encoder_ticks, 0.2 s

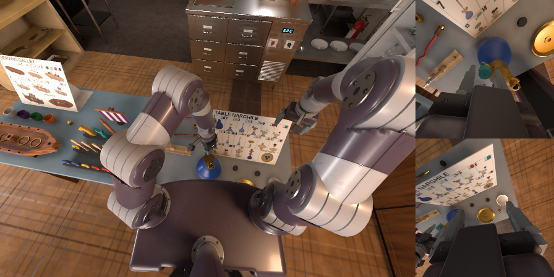R joints 22 -1 26 111 0 36 -1, 379 -318 396, 13 -5 -99, -36 -93 0, 94. L joints -30 27 34 103 0 16 -26, 354 20 213, 0 0 -100, -83 -55 0, 41. Torso joints 776. Base. Camera 8 1 934, 49 2 -87, 4 -100 0
2299,2041,2339,3306,2052,2463,2037,94,1708,2357,2433,3217,2045,2231,1749,41,776,0,0,2048

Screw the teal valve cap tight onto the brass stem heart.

2299,2041,2339,3306,2052,2463,2037,94,1709,2355,2434,3219,2054,2229,1738,41,776,0,0,2048
